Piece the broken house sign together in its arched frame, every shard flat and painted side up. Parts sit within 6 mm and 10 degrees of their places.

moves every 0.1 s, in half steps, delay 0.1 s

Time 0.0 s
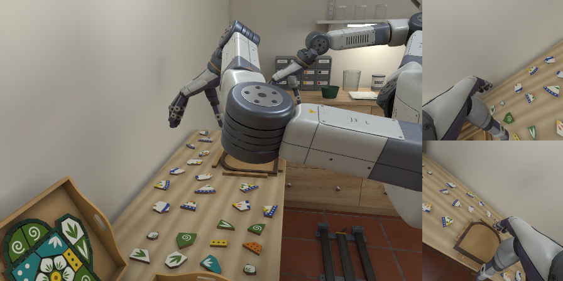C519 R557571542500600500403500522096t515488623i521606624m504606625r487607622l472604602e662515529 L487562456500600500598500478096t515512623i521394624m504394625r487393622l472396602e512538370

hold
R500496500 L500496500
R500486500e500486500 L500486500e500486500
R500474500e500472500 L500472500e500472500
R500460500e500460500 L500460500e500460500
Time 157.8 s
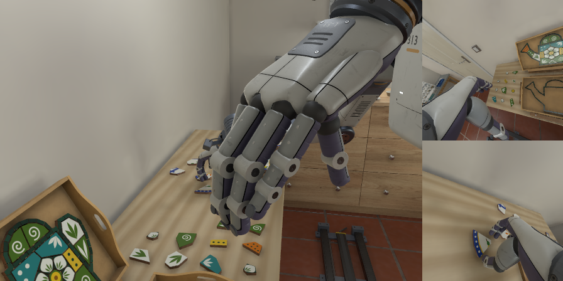C519 R492627505501600500429501570048t515515624i524578625m506578625r490540566l478539560e591584506 L511535312500600500591500542096t515512623i521394624m504394625r487393622l472396602e585512262

hold
hold
R500500500
hold
Re502516476
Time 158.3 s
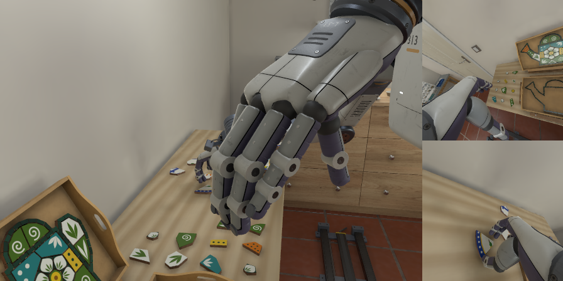C519 R492627505500600500427501568048t515515624i524578625m506578625r490540566l478539560e592584506 L511535312500600500591500542096t515512623i521394624m504394625r487393622l472396602e585512262

Re505532452
Re504538440
Re502534442
hold
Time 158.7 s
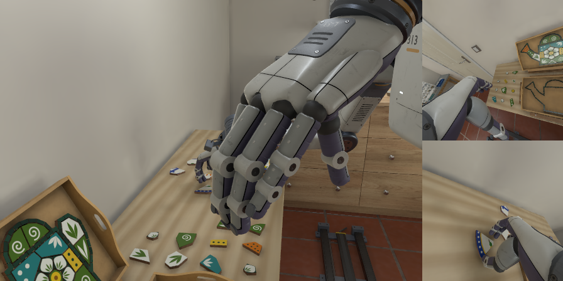C519 R492628505501600499427501568048t515515624i524578625m506578625r490540566l478539560e592589498 L511535312500600500591500542096t515512623i521394624m504394625r487393622l472396602e585512262

Re500508483
hold
hold
hold
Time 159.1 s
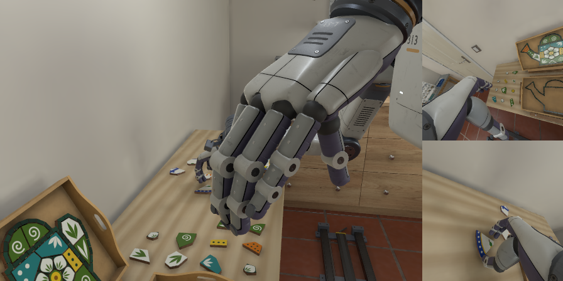C519 R492628505500600500427501568048t515515624i524578625m506578625r490540566l478539560e592592493 L511535312500600500591500542096t515512623i521394624m504394625r487393622l472396602e585512262

R500512500
R500522500
R500522500
R498514501
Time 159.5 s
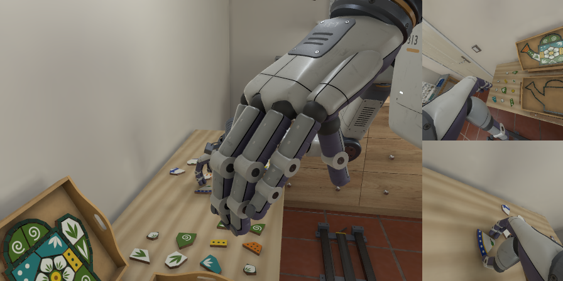C519 R492630505501600500427501568048t515515624i524578625m506578625r490540566l478539560e592592493 L511535312500600500591500542096t515512623i521394624m504394625r487393622l472396602e585512262

hold
hold
Rt500506500i500494500m500494500
Rt500512500i500488500m500488500
Rt500512500i500488500m500488500
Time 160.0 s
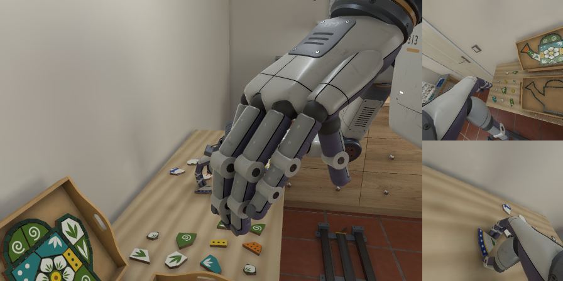C519 R492631505500600500427501568047t515516624i524578625m506577625r490540566l478539560e593592492 L511535312500600500591500542096t515512623i521394624m504394625r487393622l472396602e585512262

Rt500502500i500499500m500499500
Rt501509498i499499499m500497498r500500498l501500498
Rt501510498i499499499m500497498r500500497
Rt501511498i499497499m500495498l501500497
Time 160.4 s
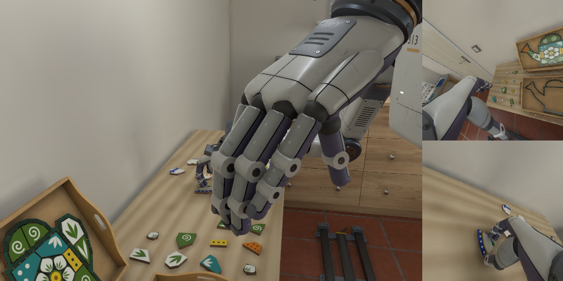C519 R492631505500600500427500568037t515520625i524571625m506573626r490540566l478539559e592592492 L511535312500600500591500542096t515512623i521394624m504394625r487393622l472396602e585512262

Rt501512498r500500497l501500497
Rt501513497i500496499m500494498r500500497
Rt501514497i500495499m500493498r500500497l500500498
Rt502515497r500500497l500500498
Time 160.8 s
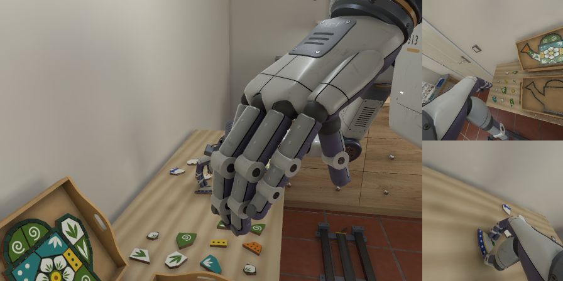C519 R492631505500600500427500568037t515520624i524571625m506573625r490540561l479539555e593592492 L511535312500600500591500542096t515512623i521394624m504394625r487393622l472396602e585512262

Rt502517497i499494499m500492498l500500498
R500502500r500501497l500501498
R500500500
R500496500
R500488500t502517496r499501499l500501499
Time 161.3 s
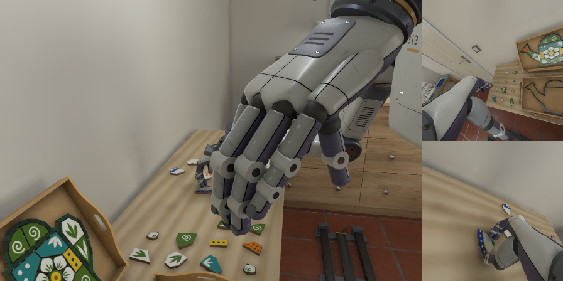C519 R492631505500600500427500568037t515521625i523571625m506574626r491541558l479540553e593592492 L511535312500600500591500542096t515512623i521394624m504394625r487393622l472396602e585512262

R500482500
R500478500
R505478511500508500500m500491497r500501499l500501499
R514480529500522500500
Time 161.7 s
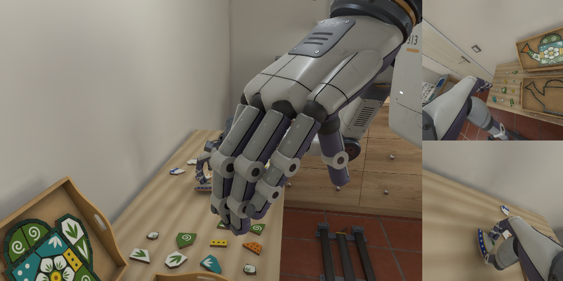C519 R492627505500600500427501569037t515521625i523572625m506574626r490541557l478541552e592592493 L511535312500600500591500542096t515512623i521394624m504394625r487393622l472396602e585512262

R528486559500544500500
R545490593500568500500
R555494616500586500500
R559498622500592500500e471498494
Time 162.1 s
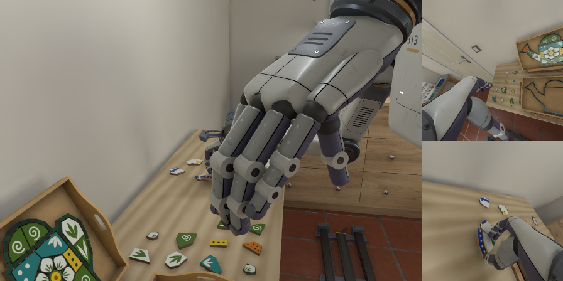C519 R499624519500600499457501590037t515521625i523572625m506574626r490542556l478542551e592593491 L511535312500600500591500542096t515512623i521394624m504394625r487393622l472396602e585512262

R561502624500594500500e461492504
R561504624502594499500e451484511
R552506608500582497500
R539506581500562497500
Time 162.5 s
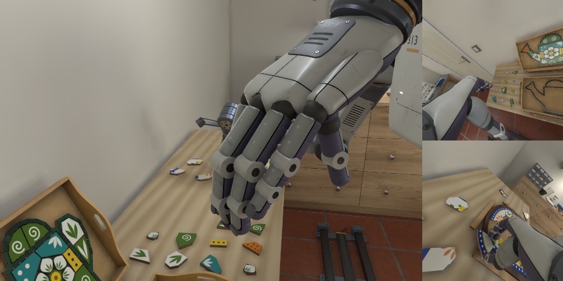C519 R511625545499600499521501598037t515521625i523572625m506574626r490542556l478542551e585591491 L511535312500600500591500542096t515512623i521394624m504394625r487393622l472396602e585512262

R523506545502536499500
R510502520
hold
hold
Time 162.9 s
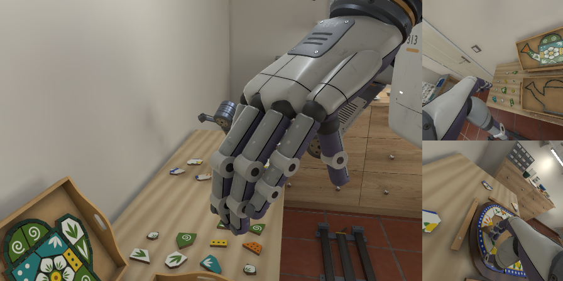C519 R515626553500600499542501591037t515521625i523572625m506574626r490542556l478542551e579589493 L511535312500600500591500542096t515512623i521394624m504394625r487393622l472396602e585512262

hold
R500502500
R502504499
R502508499
R500510497
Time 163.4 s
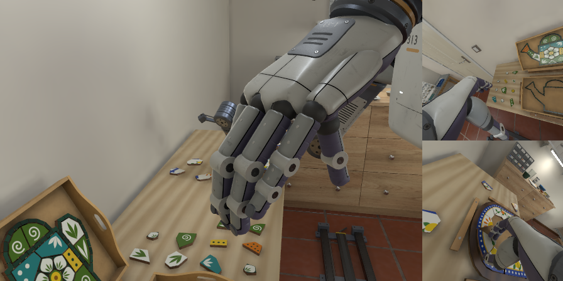C519 R515626553500600500542500591037t515521625i523572625m506574626r490542556l478542551e579589493 L511535312500600500591500542096t515512623i521394624m504394625r487393622l472396602e585512262

R499510498
R499508498
R498502497500498500500
R498500494
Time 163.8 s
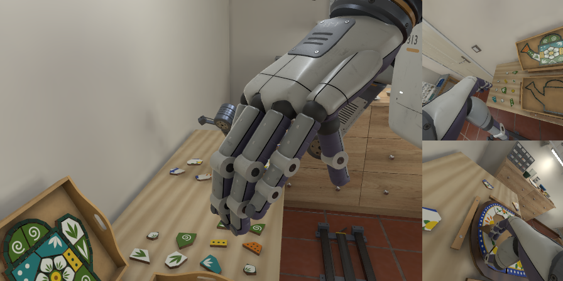C519 R515628553500600500542500591037t515521625i523572625m506574626r490542556l478542551e579589493 L511535312500600500591500542096t515512623i521394624m504394625r487393622l472396602e585512262

R499500496500498500500
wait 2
Rt501516496r500501499
Rt501512498i500495499m500493498r500500501l501499501
Rt500503499i500500499m500498499r500499504l501497503
Rt500498500i500503500m500501500r500499506l501498507
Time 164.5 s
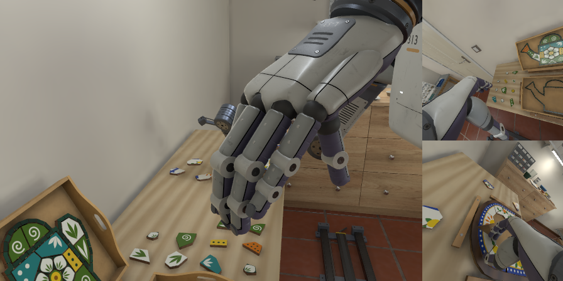C519 R515628552500600500541500591037t515521624i523572625m506574626r490543556l478542551e579589492 L511535312500600500591500542096t515512623i521394624m504394625r487393622l472396602e585512262

Rt500497500r500499505
Ri500503500
R500498500r500500502l500500502
R500490500r500500502l500500502
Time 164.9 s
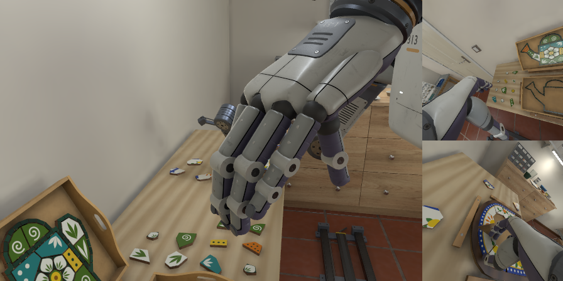C519 R515628552500600500541500591041t515519624i523575625m506575626r490541562l479539558e579589492 L511535312500600500591500542096t515512623i521394624m504394625r487393622l472396602e585512262

R497484500500498500500t500497500i500503501m500503500
R483486497500492500500r500500502
R461490494500484500500i500502500
R429494487500472500500r500499501
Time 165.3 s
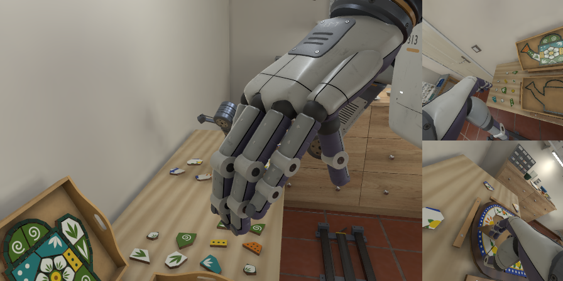C519 R514626552500600500539500592046t515517624i523578626m506577626r490541564l479539560e579589493 L511535312500600500591500542096t515512623i521394624m504394625r487393622l472396602e585512262

R404498483500462500500r500499501
R390500481500456500500
R387500481500454500500
R385500482500454503500
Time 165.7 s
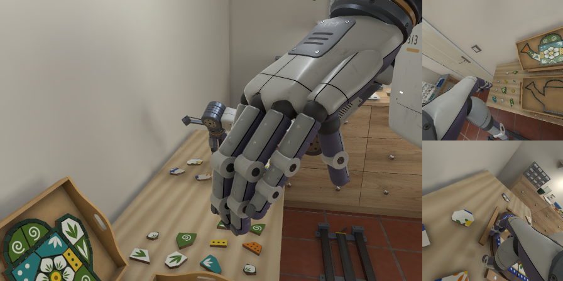C519 R496625549501600499515500599047t515516624i523578625m506578626r490540566l479539560e569585493 L511535312500600500591500542096t515512623i521394624m504394625r487393622l472396602e585512262

R387500484500454503500
R388504482501454502500
R393506482501456502500
R415510485500466500500
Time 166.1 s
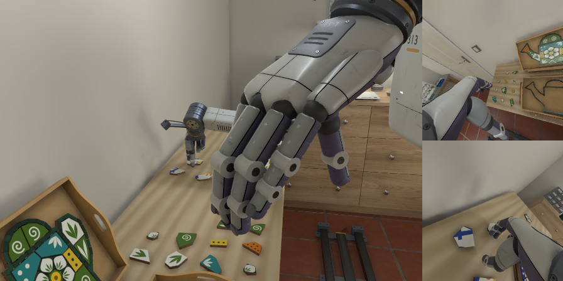C519 R473625545501600500483501598047t515516624i523578625m506578626r490540566l479539560e556577493 L511535312500600500591500542096t515512623i521394624m504394625r487393622l472396602e585512262

R441512491498476501500
R472508496500488503500
R490504497
hold
